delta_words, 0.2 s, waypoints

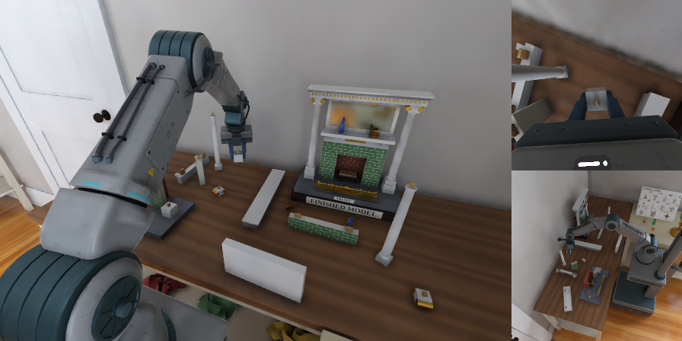R -74 438 833, 0 98 21, 100 -1 6, 34. Base. Camera 525, -1 52 85, 100 2 0

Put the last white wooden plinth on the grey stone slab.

R left 43 up 34 near 13 ccw 7 close 33 B500500500
